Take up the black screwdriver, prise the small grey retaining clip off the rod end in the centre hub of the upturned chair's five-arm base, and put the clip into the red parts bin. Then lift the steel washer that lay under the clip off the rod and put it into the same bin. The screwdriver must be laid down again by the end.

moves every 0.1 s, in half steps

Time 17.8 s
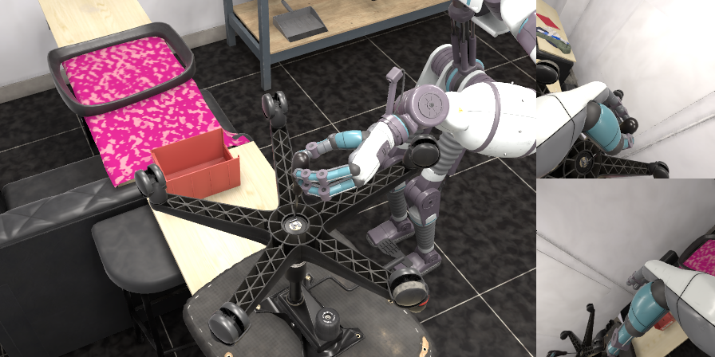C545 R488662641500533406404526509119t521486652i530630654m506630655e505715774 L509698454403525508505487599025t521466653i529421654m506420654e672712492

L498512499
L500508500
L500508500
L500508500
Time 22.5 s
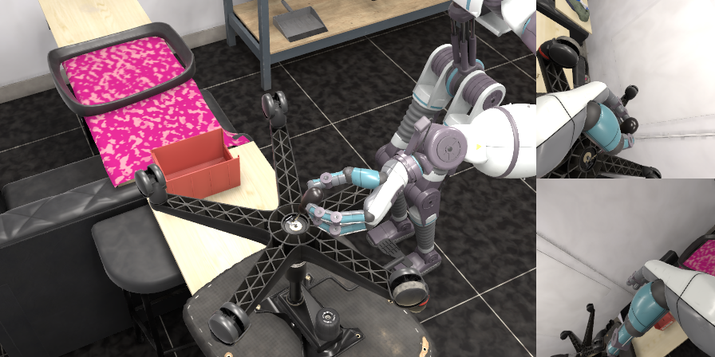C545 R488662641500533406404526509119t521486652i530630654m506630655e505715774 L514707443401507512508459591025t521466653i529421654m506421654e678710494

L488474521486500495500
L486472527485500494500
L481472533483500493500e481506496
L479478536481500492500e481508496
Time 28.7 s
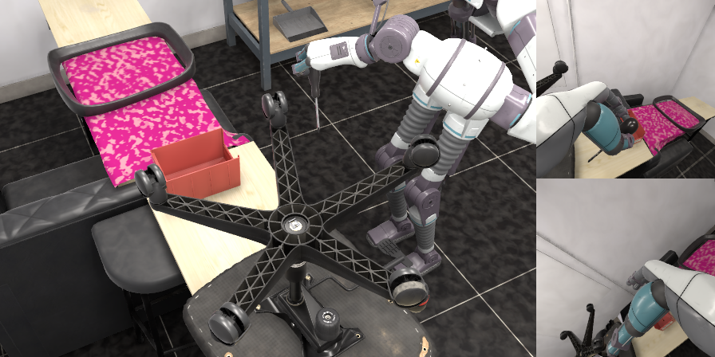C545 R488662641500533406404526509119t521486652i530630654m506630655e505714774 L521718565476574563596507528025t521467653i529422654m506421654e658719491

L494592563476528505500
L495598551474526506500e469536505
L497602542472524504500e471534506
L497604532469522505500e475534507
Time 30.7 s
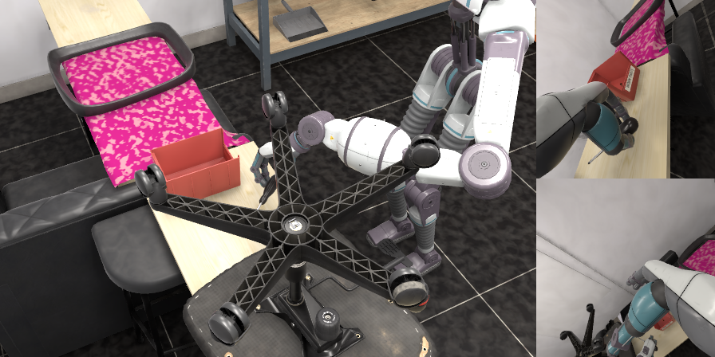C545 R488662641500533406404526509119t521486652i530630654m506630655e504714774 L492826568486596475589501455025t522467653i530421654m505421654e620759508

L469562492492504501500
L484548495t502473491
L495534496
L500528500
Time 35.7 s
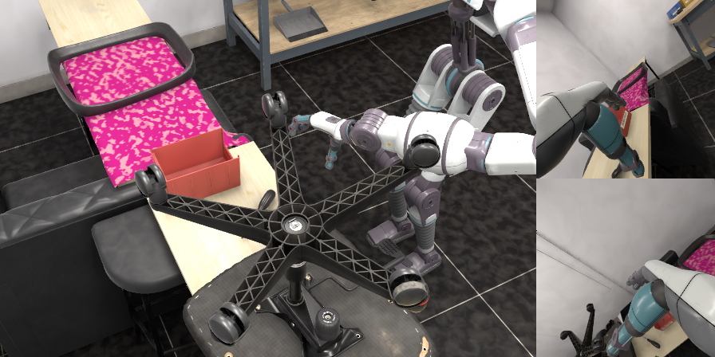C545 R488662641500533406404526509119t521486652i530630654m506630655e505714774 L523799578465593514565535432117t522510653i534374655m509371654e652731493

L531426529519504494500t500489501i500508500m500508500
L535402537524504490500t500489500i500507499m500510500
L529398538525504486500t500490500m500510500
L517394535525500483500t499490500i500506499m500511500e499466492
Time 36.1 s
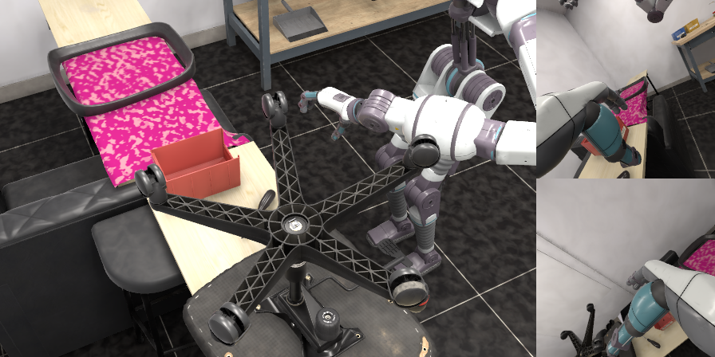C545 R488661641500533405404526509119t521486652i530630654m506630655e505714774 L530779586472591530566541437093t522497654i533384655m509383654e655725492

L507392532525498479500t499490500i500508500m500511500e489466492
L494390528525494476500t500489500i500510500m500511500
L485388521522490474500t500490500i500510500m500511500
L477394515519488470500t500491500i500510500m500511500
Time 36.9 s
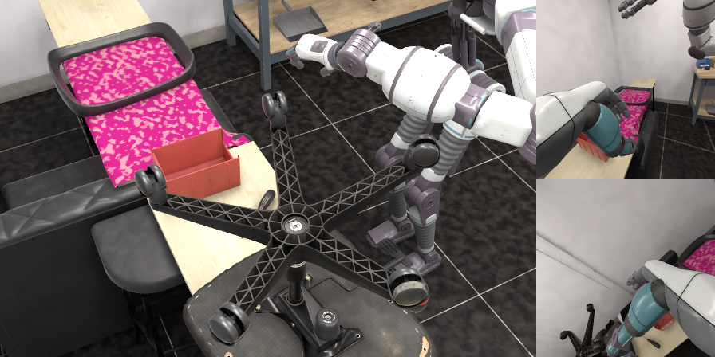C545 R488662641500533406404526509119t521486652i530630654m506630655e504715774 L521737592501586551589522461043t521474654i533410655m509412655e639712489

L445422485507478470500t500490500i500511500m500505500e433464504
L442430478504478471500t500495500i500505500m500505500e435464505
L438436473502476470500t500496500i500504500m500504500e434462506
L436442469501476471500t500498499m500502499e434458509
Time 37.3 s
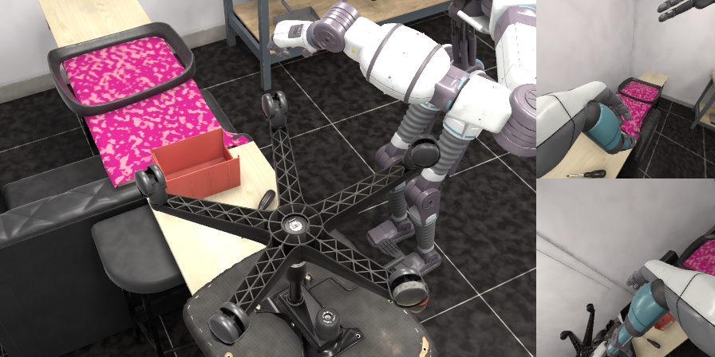C545 R488662641500533406404526509119t521486652i530630654m506630655e505714774 L511724588510583554597505474030t521468654i533417655m509418655e625705491

L434446465500476473500t501489497i500507498m500505498e437456512
L435450460498474472500t500499500i500501500m500501500
L434452458496474472500t500494499i500503500m500503500
L437460454494474474500t499504501i500498501m500498501
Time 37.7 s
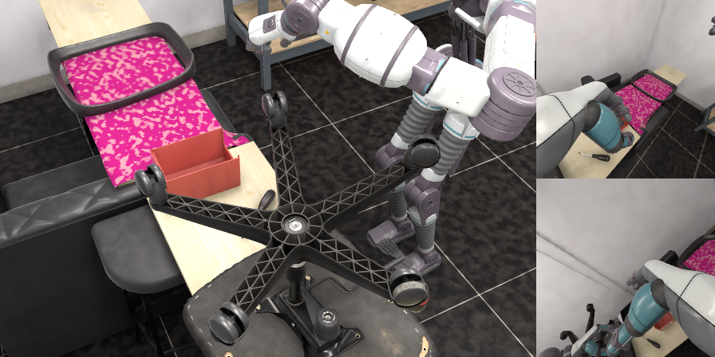C545 R488662641500533406404526509119t521486652i530630654m506630655e504715774 L496712579519580557598481494020t522461652i533421654m509421654e612696493

L436464452493472475500
L435468446493472475500i500498500e446452523
L437470444493472475500e444448526
L438474443490472476500
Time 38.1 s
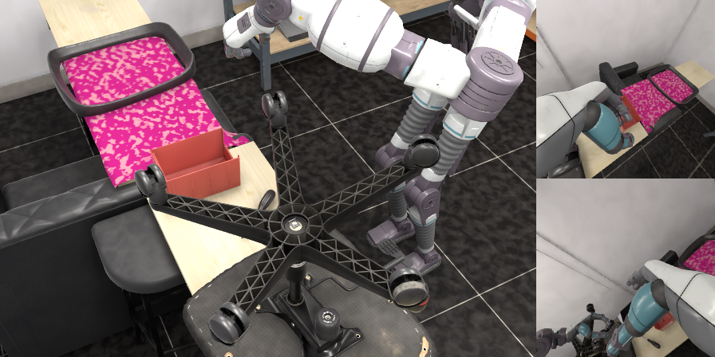C545 R488662641500533406404526509119t521486652i530630654m506630655e505714774 L483705568522578558592464514025t521465653i533420655m509419654e600687498

L442480441489472477500
L444482437488470479500
L444484435488470479500
L448488433488470479500e450456535
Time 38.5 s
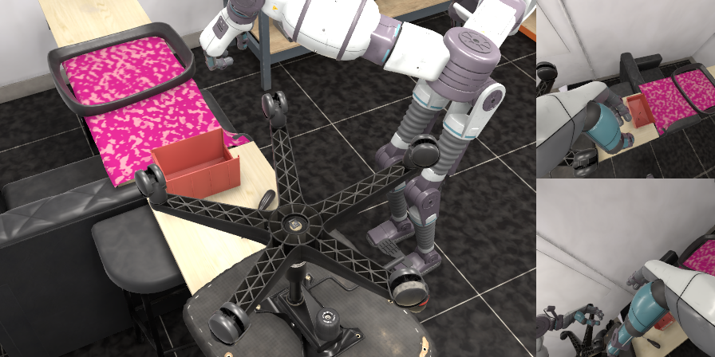C545 R488662641500533406404526509119t521486652i530630654m506630655e505714774 L473702557523579557581452533025t521465653i533420655m509419654e589679504

L450490432487470481500
L454494430484470481500
L460498429484470481500
L464498427485468484500
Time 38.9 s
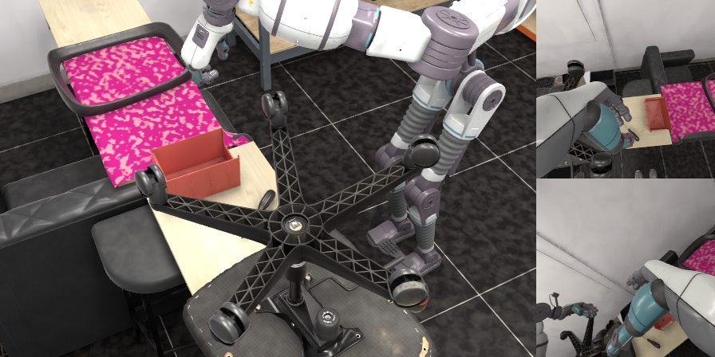C545 R488662641500533406404526509119t521486652i530630654m506630655e504714774 L463700542522580556564445553025t521465653i533420655m509419654e580672512

L465502425483468485500
L471504425483468485500e462472539
L476506424483468485500
L483508424481468486500
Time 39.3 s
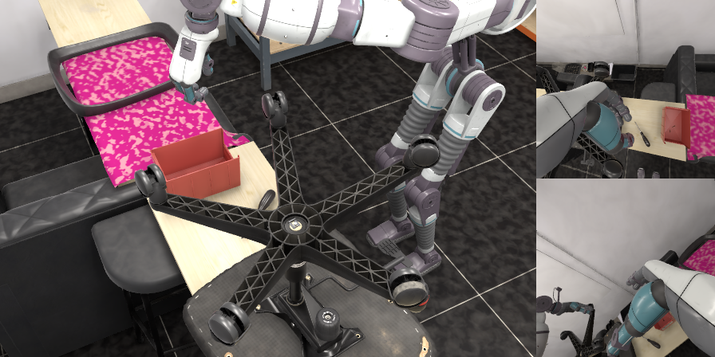C545 R488661641500533406404526509119t521486652i530630654m506630655e505714774 L456700525518584552541446574025t521465653i533420655m509419654e571667520

L486512423479468488500
L492514423481468489500
L500516421481468489500
L507520421480468490500
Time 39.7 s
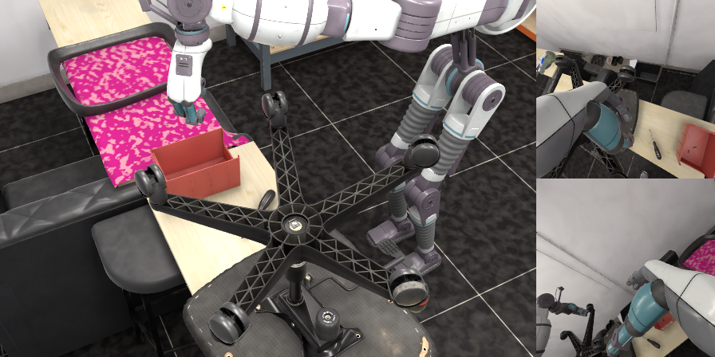C545 R488662641500533406404526509119t521486652i530630654m506630655e505714774 L455702509513588545517453587025t521465653i533420655m509419654e564665527

L512518422479468492500e488496513
L523520420479468492500e498498503
L529522422477468494500e506502492
L538526424479468495500e521504478
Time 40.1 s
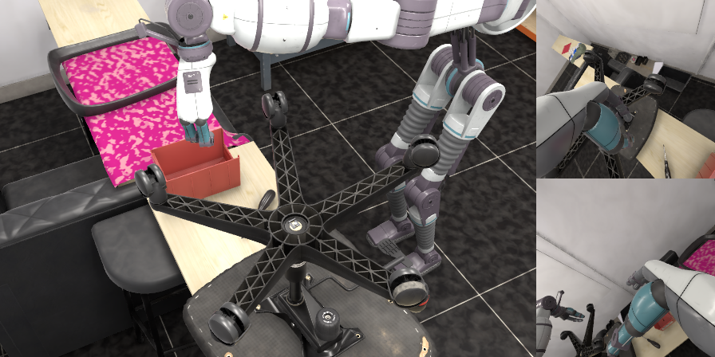C545 R488662641500533405404526509119t521486652i530630654m506630655e505714774 L459705494509593536496464593025t521465653i533420655m509419654e563665528

L548528424479470495500
L561528423478470496500
L567526428477468498500
L579528431478468499500
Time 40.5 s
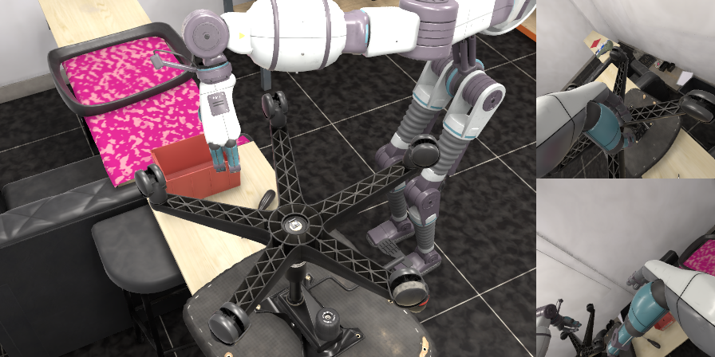C545 R488662641500533405404526509119t521486652i530630654m506630655e504715774 L470711478504597523474479594025t521465653i533420655m509419654e572666519

L587530437481472499500e574500445
L594528442481474499500
L594530449483476500500
L595534458484480501500
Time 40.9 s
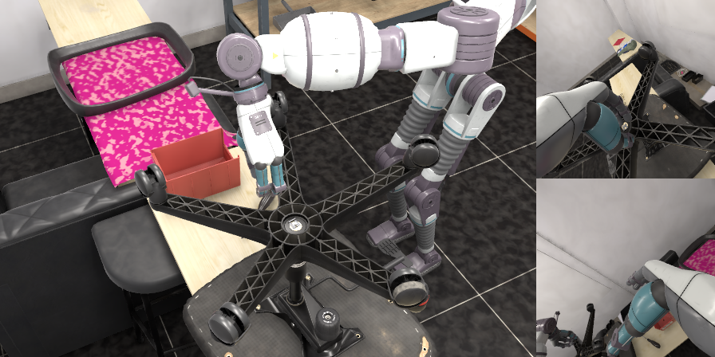C545 R488662641500533405404526509119t521486652i530630654m506630655e505714774 L489717466500600510456491589025t521465653i533420655m509419654e589667508

L589532466487482501500
L575530475490486500500e568506468
L558532485494490498500
L532520493
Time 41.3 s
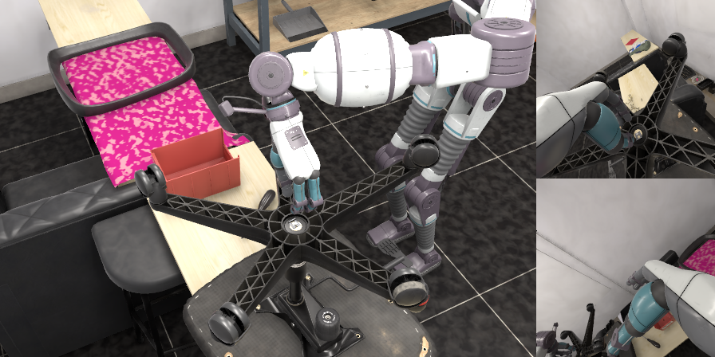C545 R488662641500533406404526509119t521486652i530630654m506630655e504715774 L506725459499600501447498585025t521465653i533420655m509419654e604669500

L510508497
hold
L497502500500500500500
hold
hold
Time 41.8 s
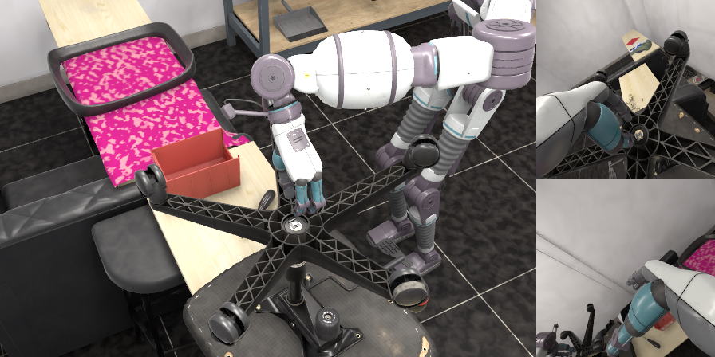C545 R488662641500533406404526509119t521486652i530630654m506630655e504715774 L506725459499600501447498584025t521465653i533420655m509419654e606670499

L500504500t500498500i500501500m500501500
L500512500t500495500i500505500m500505500
L498520499t500492500m500508500
L498526499t500496500i500505500m500505500
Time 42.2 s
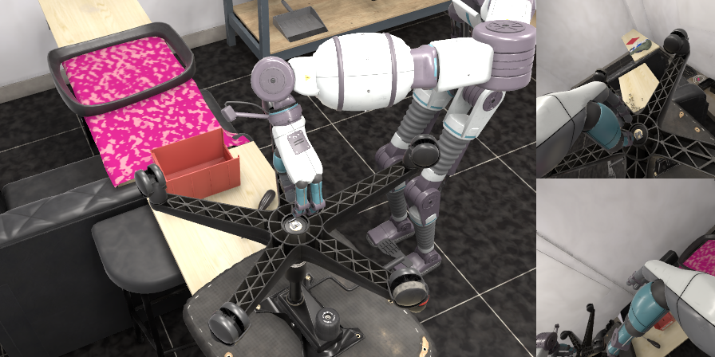C545 R488662641500533406404526509119t521486652i530630654m506630655e504715774 L506727459499600501447498585019t521462653i533422655m509422654e606671499

L500528497t500496500i500505500m500505500
L500528497t500497500i500505500m500504500
L498528499t500499500i500501500m499500500
L498528499t501494499i500503499m500503499
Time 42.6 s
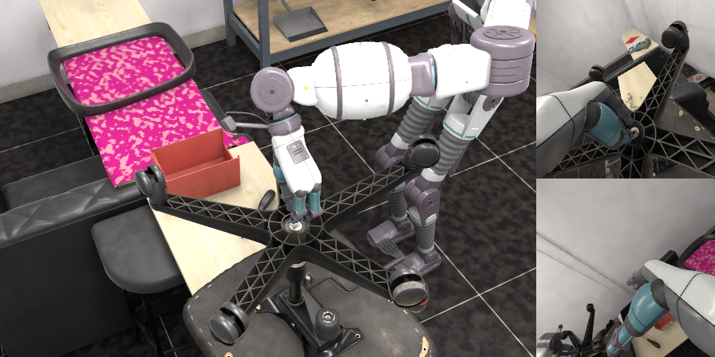C545 R488662641500533406404526509119t521486652i530630654m506630655e504715774 L506733459499600501447498585008t521457653i533428655m509428654e605674498

L498522499t500499500i500501500m500501500e497504500
L498514499t500498499m500501499
L500506500t501491497i499505498m500504498
Lt500500501i501500500m500500501
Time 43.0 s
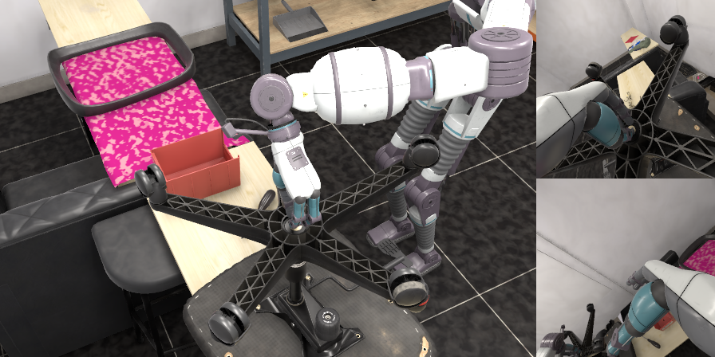C545 R488662641500533406404526509119t521486652i530630654m506630655e505714774 L505736458499600501447498584002t522452652i533430654m509430653e605674499

Li500499500m500499501
Lt499505502
L499502502
L498504503
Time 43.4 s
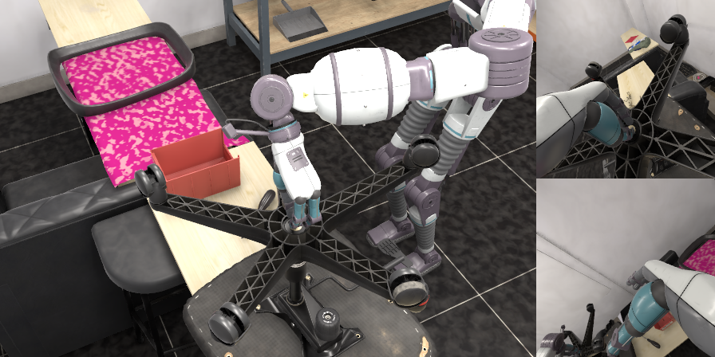C545 R488662641500533406404526509119t521486652i530630654m506630655e505714774 L505737458499600501447498585004t521454653i533430654m509429654e605674498

L494508505
L495510504
L498512503
L500510500
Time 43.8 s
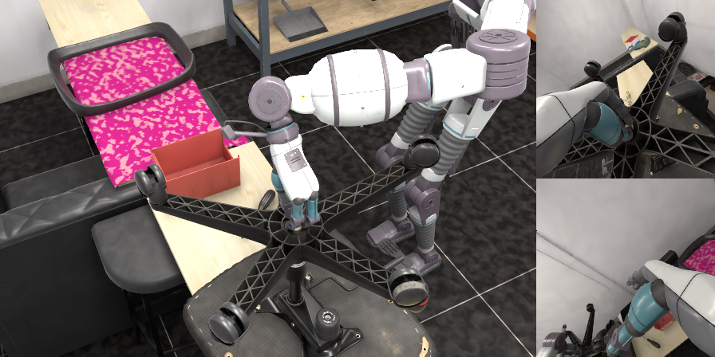C545 R488662641500533406404526509119t521486652i530630654m506630655e505714774 L504739459499600501447498585005t521454653i533430654m509429654e604675499

L500510500
L500508500
hold
L500506500t500502500
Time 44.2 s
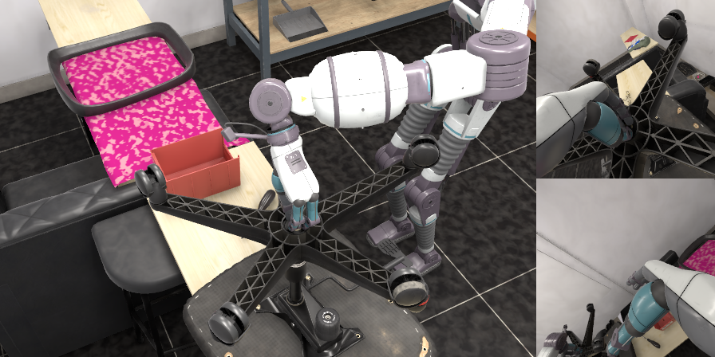C545 R488662641500533406404526509119t521486652i530630654m506630655e505714774 L505740459499600501447498585003t521453653i533429654m509429654e604676498

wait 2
Lt500503501
Lt500501501m500501501
Lt500497501i500504501m500504501
hold
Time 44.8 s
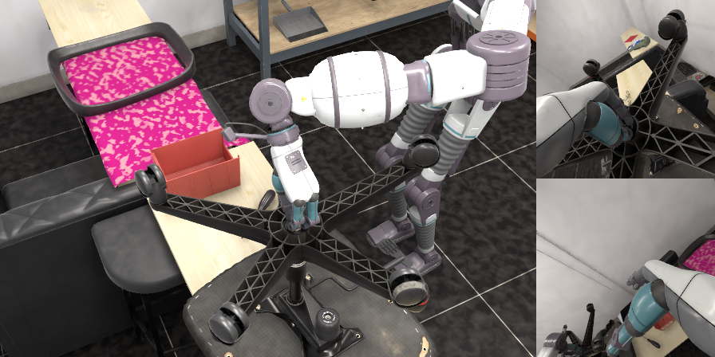C545 R488662641500533406404526509119t521486652i530630654m506630655e505714774 L505739459499600501447498585003t521454653i533430655m509430655e604676498

Lt500495500i500505500m500505500
Lt500495498i500503498m500502498
Lt501487495i499507497m500505497
Lt502479491i497511495m499507495
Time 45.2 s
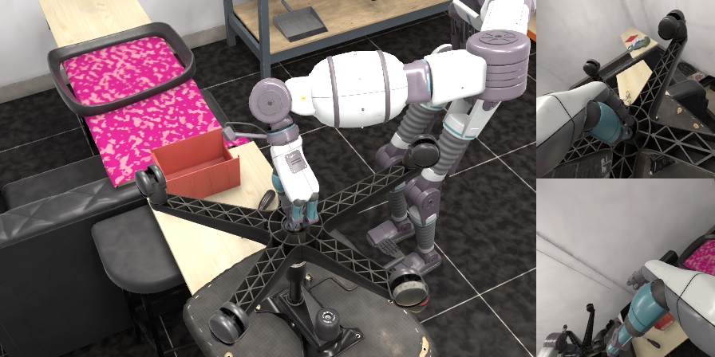C545 R488662641500533406404526509119t521486652i530630654m506630655e505714774 L505739460499600501447498585000t521451653i534431655m509435654e604676498

Lt503479491i497513495m499508496
hold
L500506500
Lt503483493
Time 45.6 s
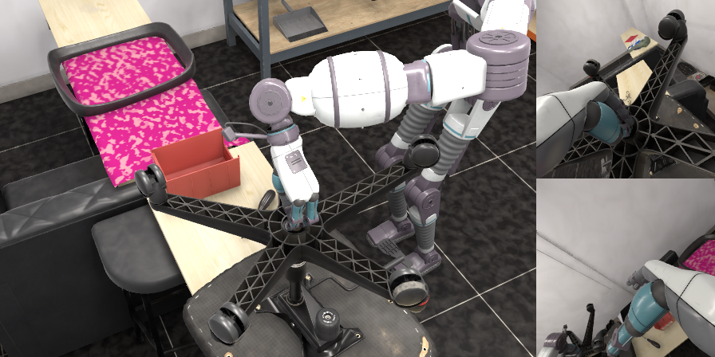C545 R488662641500533405404526509119t521486652i530630654m506630655e505714774 L505740460499600501447498585000t521446651i534432655m508436653e604676498

hold
hold
L498502499
L498500499
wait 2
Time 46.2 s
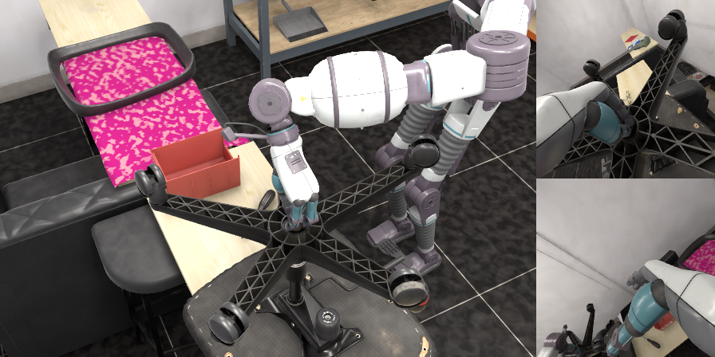C545 R488662641500533406404526509119t521486652i530630654m506630655e505714774 L505739459499600501447498585000t521446651i534432655m508436653e604676498

L498500503
L496500505
L495500506
L496500509
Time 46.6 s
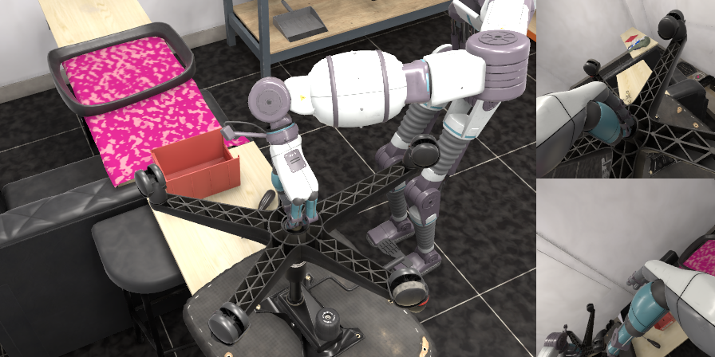C545 R488661641500533406404526509119t521486652i530630654m506630655e505714774 L504739460499600501447498585000t521446651i534432655m508436653e604676499

L496500509
L495500506
L496498505
L498498503
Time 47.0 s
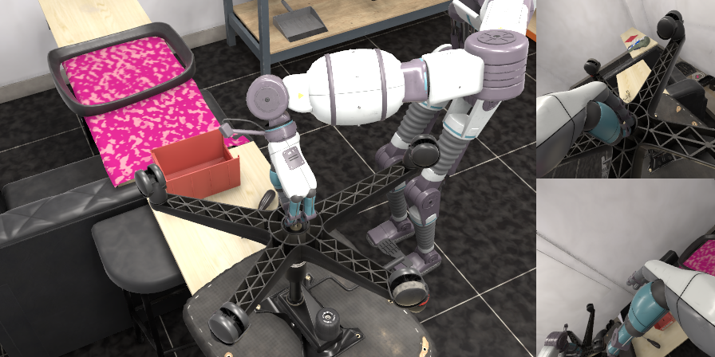C545 R488662641500533406404526509119t521486652i530630654m506630655e505714774 L503739462499600501447498585000t521446651i534432655m508436652e603676499

L500498503
L499498502
L500496500
L500492500
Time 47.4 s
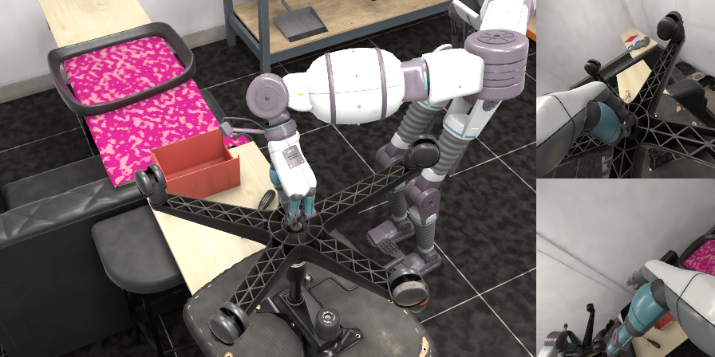C545 R488662641500533406404526509119t521486652i530630654m506630655e505714774 L503738462499600501447498585000t521446651i534432655m508436652e603676499

L500488500
L500484500
L500478500e500486503
L500472500e499480504
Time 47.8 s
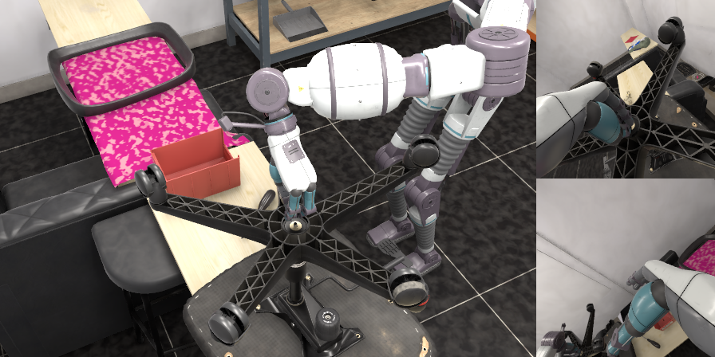C545 R488662641500533406404526509119t521486652i530630654m506630655e505714774 L503734462499600501447498585000t521446651i534432655m508436652e604674499

L500480500
hold
hold
hold
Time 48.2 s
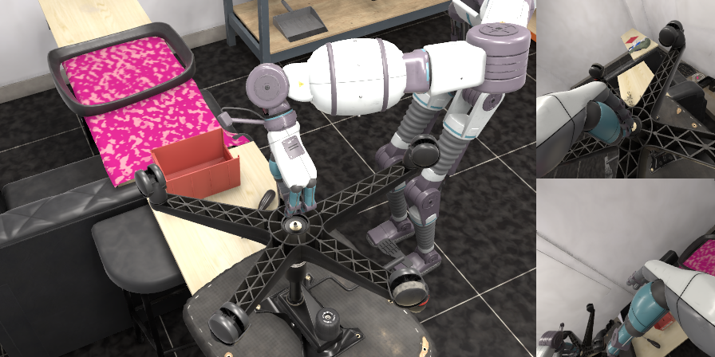C545 R488662641500533406404526509119t521486652i530630654m506630655e505715774 L503733462499600501447498585000t521446651i534432655m508436652e603672499

hold
hold
L482484522501502498500
L463470545501506498500
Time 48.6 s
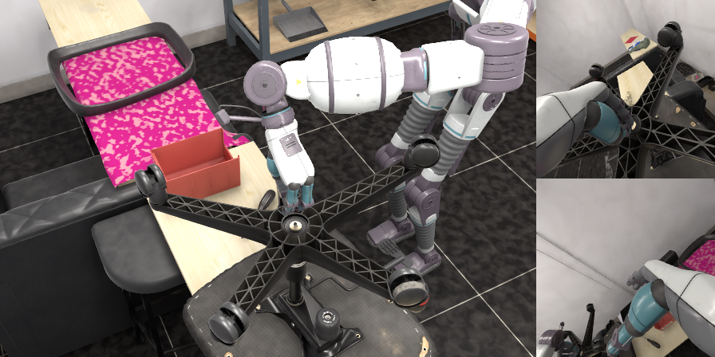C545 R488661641500533406404526509119t521486652i530630654m506630655e505715774 L501731465499600502447498585000t521446651i534432655m508436652e602672500

L438476569501512498500
L427498581501514498500e442492529
L421516586500518497500e434496534
L422520584500520497500e437502533
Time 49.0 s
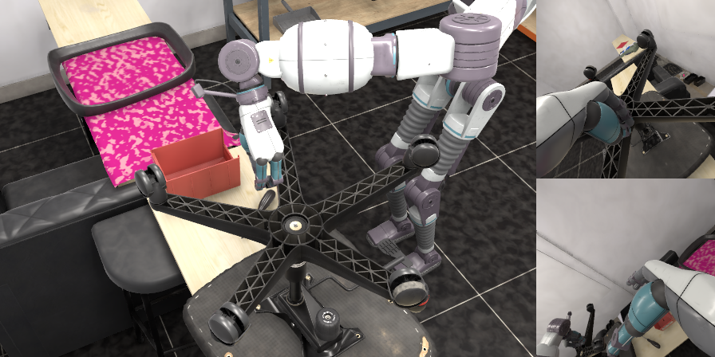C545 R488662641500533406404526509119t521486652i530630654m506630655e505714774 L487730481501600502457499590000t521446651i534432655m508436652e591670506

L426528585500520497500e438506534
L428528586498520499500e440506535
L431528588497522500500e445506535
L434534591496524499500e445512535
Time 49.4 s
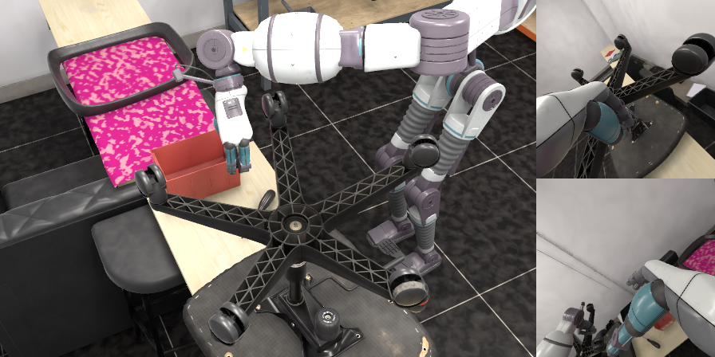C545 R488662641500533406404526509119t521486652i530630654m506630655e505714774 L474736497503600501469500595000t521446651i534432655m508436652e578671513

L436534592493526500500e450510535
L439538594493526500500e451510536
L444540595492528501500e454510536
L448544596492528501500e457512536
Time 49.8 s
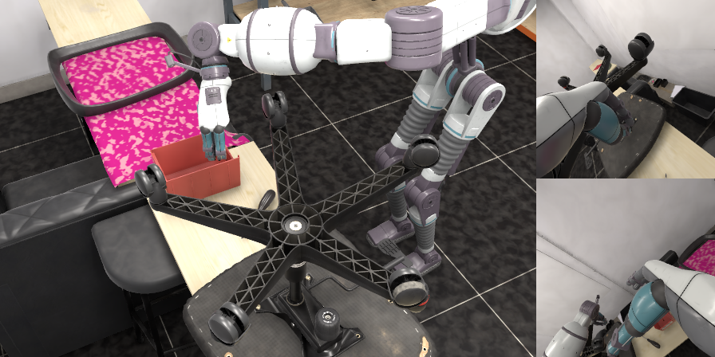C545 R488662641500533406404526509119t521486652i530630654m506630655e504715774 L460744518503600494491507599000t521446651i534432655m508436652e568674521

L453546596489530502500e457514536
L457552597489530502500e457520536
L459556594489530502500e461518536
L462556593492532501500e464518536
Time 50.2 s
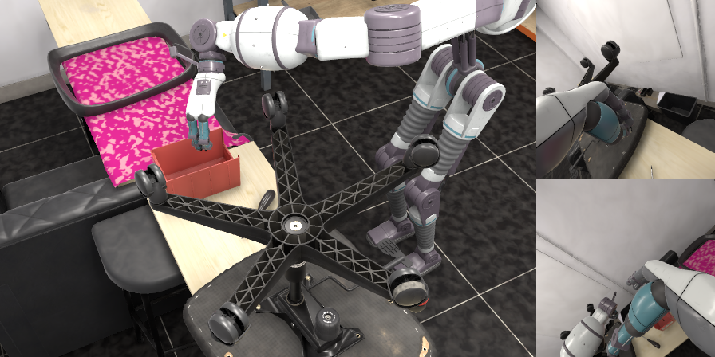C545 R488661641500533406404526509119t521486652i530630654m506630655e504714774 L451755538500599485512515598000t521446651i534432655m508436652e559677529

L465564593493534500500e465524534
L469568591494534501500e468528531
L470570587496534502500e470530528
L468568585499536502500e474532526
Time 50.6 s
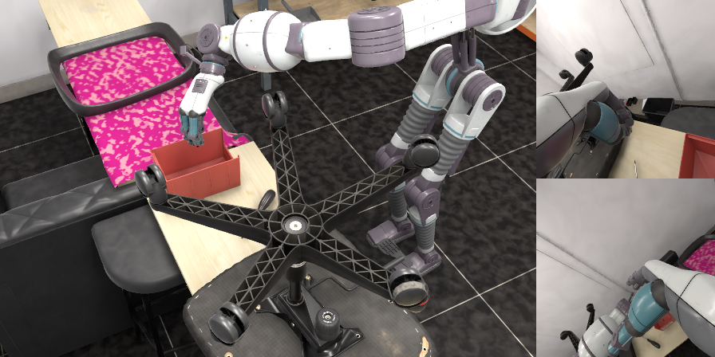C545 R488662641500533406404526509119t521486652i530630654m506630655e504715774 L444769556496598482536518592000t521446651i534432655m508436652e552682536

L469572584502536501500e478536524
L470572579503536502500e483536520
L471578578506538502500e484542518
L471580575508538503500e485546514
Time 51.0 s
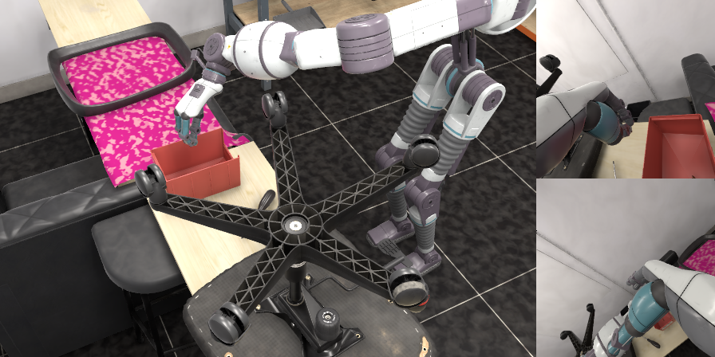C545 R488662641500533406404526509119t521486652i530630654m506630655e505714774 L437785573492599485559517579000t521446651i534432655m508436652e547690542

L468580571509538504500e489548512
L468584561511534505500e492554511
L471580543509526504500e493554513
L481578526508518503500e493552513
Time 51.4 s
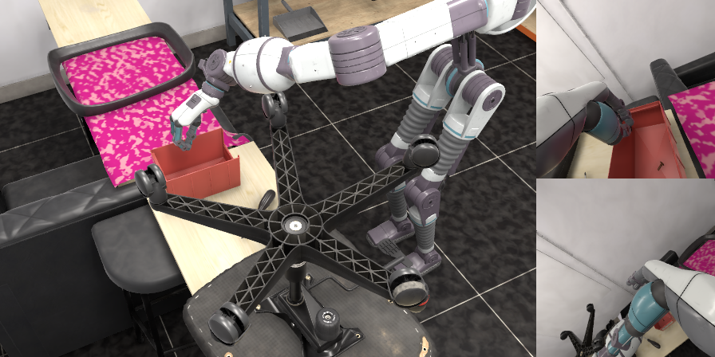C545 R488661641500533406404526509119t521486652i530630654m506630655e505714774 L432799585488599493573514567000t521446651i534432655m508436652e544700546

L490552510
hold
hold
L503500500502500501500
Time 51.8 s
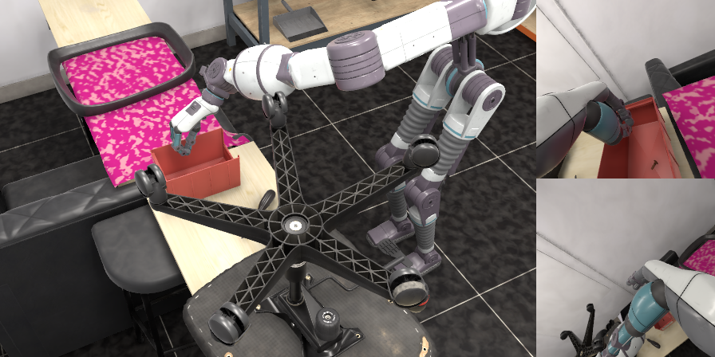C545 R488662641500533406404526509119t521486652i530630654m506630655e505714774 L430805586487599495575513564000t521446651i534432655m508436652e544705546

L500504500
L497518500
L494538501
L492562504
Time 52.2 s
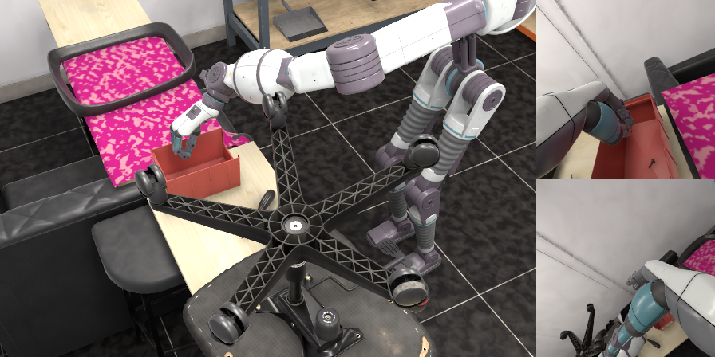C545 R488662641500533406404526509119t521486652i530630654m506630655e505714774 L430811587487599496575513564000t521446651i534432655m508436652e543708547

L489578505e499574519
L489586505e498582523
L490586503e496572529
L490568503e496550529
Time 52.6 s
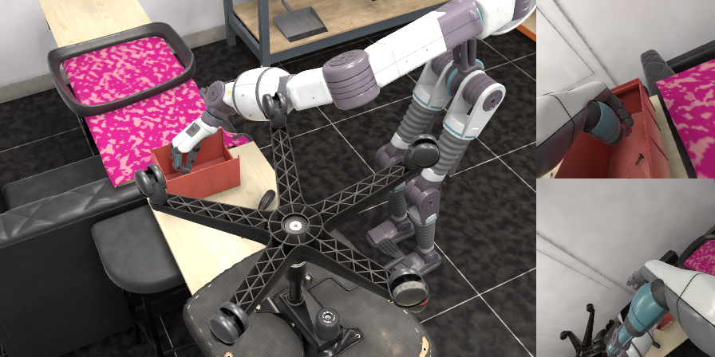C545 R488662641500533406404526509119t521486652i530630654m506630655e504715774 L427828588487599496576512564000t521446651i534432655m508436652e542722552

L493552503e497538525
L497540500e499528519
L499534502e498524516
L497524500e499518512
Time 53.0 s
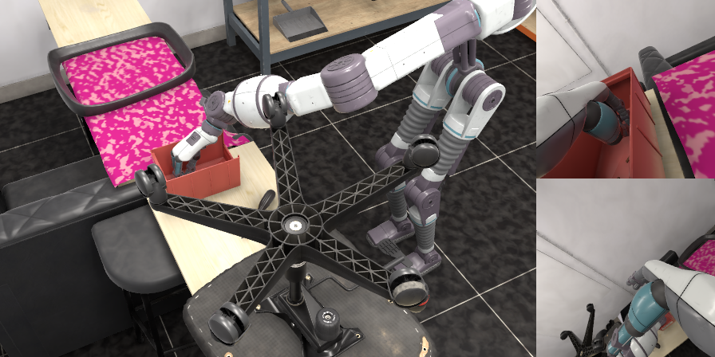C545 R488661641500533406404526509119t521486652i530630654m506630655e505714774 L426836588487599495576513564000t521446651i534432655m508436652e542729557

L498520499e499514509
Le499508504
hold
L500498500
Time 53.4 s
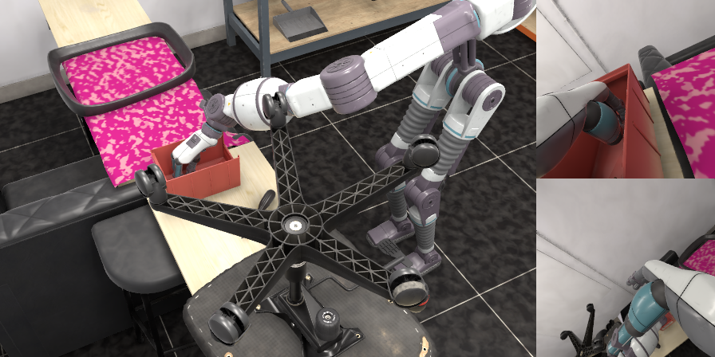C545 R488662641500533406404526509119t521486652i530630654m506630655e505714774 L426837588487599495575513564000t521446651i534432655m508436652e542730558

hold
Lt503483493m500506497
Lt502490496i498507497m500502498
Lt501503500i499499499m500495501
